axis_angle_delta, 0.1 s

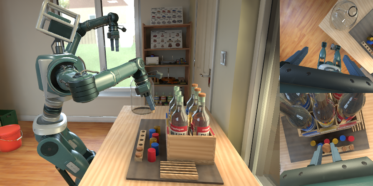R 402 -407 210, 31 -15 -94, -48 -88 -1, 26. L 388 151 460, 0 0 -100, 0 -100 0, 110. Base. Camera 30 -1167 509, 36 89 -26, 92 -38 -3

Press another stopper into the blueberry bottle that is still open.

right position: 2.8 0.4 4.6; rotation: -0.96 -0.26 -0.05 0.5; gripper: 0.0
left position: 0.0 0.0 0.0
base: 0.0 0.0 0.0
